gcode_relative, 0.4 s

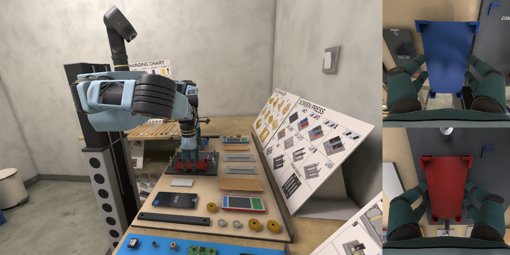R 331 -51 33, 0 0 -100, 0 100 0, 66, tips 19 -41 131, 19 41 131, -19 41 131, -19 -41 131. L 311 158 55, 0 0 -100, -1 -100 0, 74, tips 19 46 131, 19 -44 131, -19 -45 131, -19 45 131. Base. Camera 494 -720 410, -21 93 -29, 98 19 -9

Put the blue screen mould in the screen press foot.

T1 G91 G1 X8.7 Y-8.8 Z13.6 A0.0 B0.0 C0.0 S76.6
T1 M100 (thumb) 0.0 -4.9 0.0
T1 M100 (index) 0.0 4.7 0.0
T1 M100 (middle) 0.0 4.7 0.0
T1 M100 (ring) 0.0 -5.0 0.0
T2 G91 G1 X3.2 Y-13.3 Z4.6 A0.0 B0.0 C0.0 S58.4
